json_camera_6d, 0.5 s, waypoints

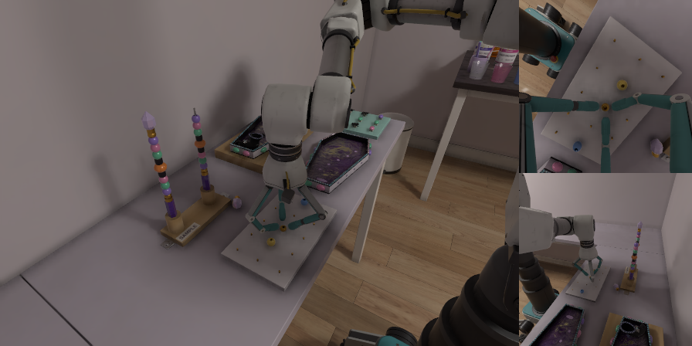R 52 131 663, 3 82 58, -87 -27 42, 24, tips 0 -18 167, 16 9 167, -16 9 168. Camera 492, -3 -82 -57
{"arm": {"position": [0.052, 0.131, 0.663], "rotation": [-0.500, 0.510, -0.700, -0.866, -0.268, 0.423], "gripper": 0.024, "thumb": [0.000, -0.018, 0.167], "index": [0.016, 0.009, 0.167], "middle": [-0.016, 0.009, 0.168]}}

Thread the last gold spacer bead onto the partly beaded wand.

{"arm": {"position": [0.053, 0.146, 0.674], "rotation": [-0.500, 0.510, -0.700, -0.866, -0.268, 0.423], "gripper": 0.023, "thumb": [0.000, -0.018, 0.167], "index": [0.016, 0.009, 0.167], "middle": [-0.016, 0.010, 0.168]}}
